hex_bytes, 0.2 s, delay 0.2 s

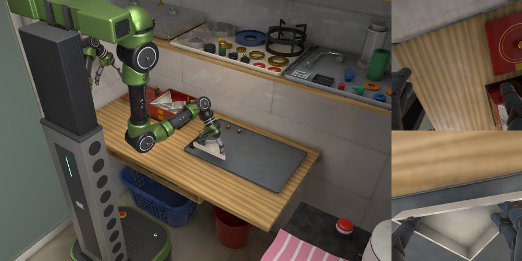R 72 1116 1376, 0 100 0, -75 0 67, 110, tips 0 -64 147, 12 68 146, -12 59 149. L -495 951 1806, 0 100 0, 86 0 52, 126, tips 0 75 145, 12 -74 147, -12 -74 147. Base. Camera 1183, 0 59 81, 100 1 0

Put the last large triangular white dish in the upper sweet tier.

8008008008008008000008008008008008167FB800800800800800800800800800000800800800800800800800800800800800800
